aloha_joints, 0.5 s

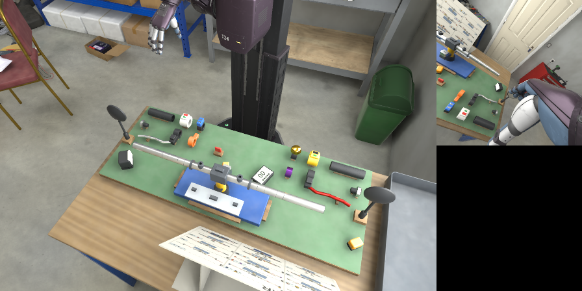R joints 152 35 -115 127 101 -70 86, 391 -62 1192, 0 0 -100, 100 0 0, 81, tips 13 -10 103, 18 89 104, 3 90 105, -11 90 102, -24 88 86. Torso joints 667. Base. Camera 941 559 1725, -46 -38 -80, -58 81 -5
[2.653, 0.611, -2.006, 2.219, 1.761, -1.226, 1.498, 1.00, 0.013, -0.010, 0.103, 0.018, 0.089, 0.104, 0.003, 0.090, 0.105, -0.011, 0.090, 0.102, -0.024, 0.088, 0.086, 0.667, 0.000, 0.000, 0.000]

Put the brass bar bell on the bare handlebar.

[2.650, 0.592, -2.002, 2.211, 1.764, -1.225, 1.506, 1.00, 0.013, -0.010, 0.103, 0.018, 0.089, 0.104, 0.003, 0.090, 0.105, -0.011, 0.090, 0.102, -0.024, 0.088, 0.086, 0.667, 0.000, 0.017, 0.038]
